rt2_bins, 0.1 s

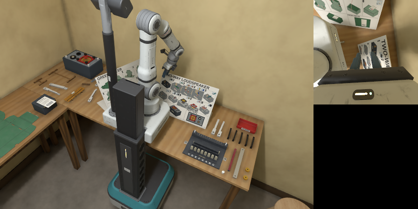R 321 9 1104, 3 29 -96, 99 -12 -1, 30. Base. Camera -869 -493 2012, 67 31 -68, 46 -89 5

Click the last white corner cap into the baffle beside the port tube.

0 124 110 125 130 127 127 186 128 128 128
